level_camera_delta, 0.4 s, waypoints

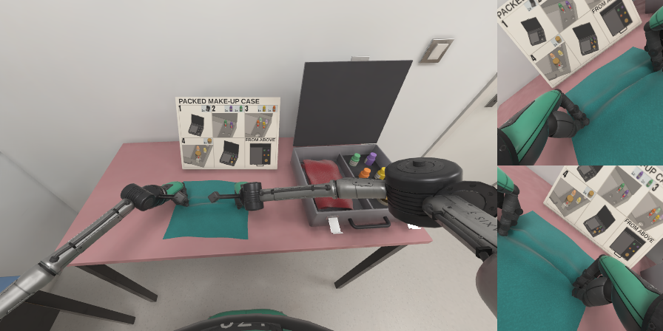R -35 599 383, -11 99 -2, -11 0 99, 0, tips 15 38 125, 21 50 125, 4 51 124, -13 47 122, -28 49 109. L -236 600 386, 13 99 0, -10 2 -99, 0, tips 13 -47 123, 24 -44 123, 6 -58 124, -9 -40 62, -21 -40 56. Base. Head -3 44. Camera 614, 0 72 70, 100 0 0

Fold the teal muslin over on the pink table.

R500486502500500500500t504535483i498481492m501493496r500500500l500501500 L502485501499500500500t506473486i495511495m499513495r500500497l500499497 B500500500 E500500
